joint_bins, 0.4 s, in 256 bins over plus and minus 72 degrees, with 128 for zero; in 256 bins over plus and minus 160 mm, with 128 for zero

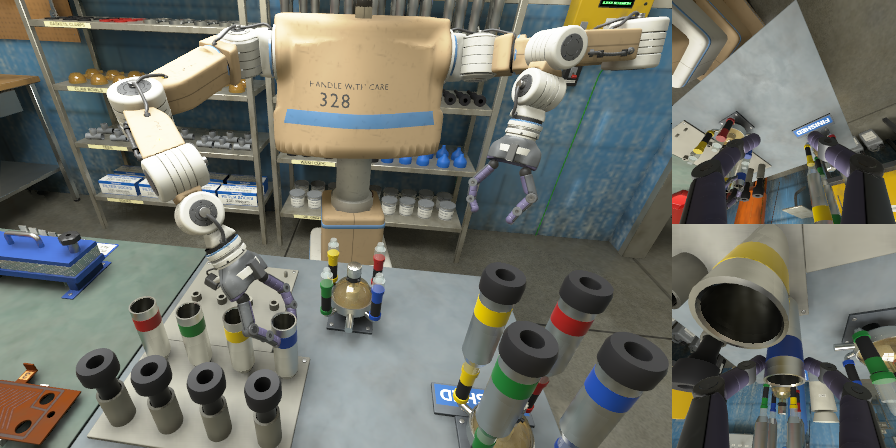R joints 76 34 -92 73 -46 8 -27, 520 -164 873, 24 52 -82, -91 42 0, 41, tips 0 -28 146, 0 29 146. L joints 109 57 -99 138 -72 -2 42, 343 249 1001, 27 -22 -94, 65 76 0, 54, tips 0 36 146, 0 -35 147. Torso joints 527. Base. Camera 950 -104 1357, -84 5 -54, 4 100 3

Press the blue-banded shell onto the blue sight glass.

131 130 130 132 124 128 131 41 128 159 111 128 87 102 128 128 128 128 128 128 128 110 128 128 128 128 128 128 128 128 128 128
